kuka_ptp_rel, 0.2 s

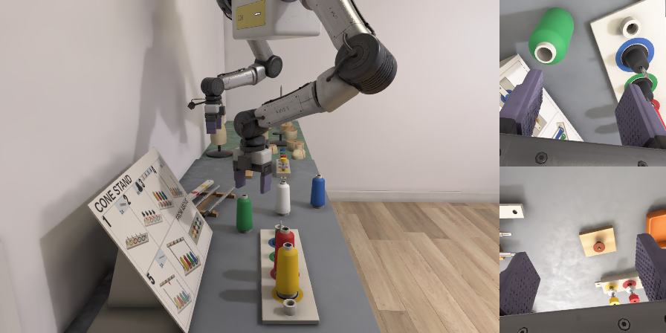R joints -48 23 -1 132 15 -82 51, 110 -300 211, 0 0 -100, -57 -82 0, 94. L joints 7 55 -67 116 28 -68 93, 222 271 156, -1 0 -100, -50 87 0, 72. Torso joints 675. Base. Camera 659 1133 497, -43 -86 -29, -89 45 -1

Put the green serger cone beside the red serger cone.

R: PTP_REL {A1 -0.01, A2 -0.01, A3 -0.02, A4 0.12, A5 -0.01, A6 -0.10, A7 0.03}
L: PTP_REL {A1 -0.04, A2 -4.76, A3 -1.17, A4 -0.72, A5 -2.90, A6 -3.17, A7 2.02}
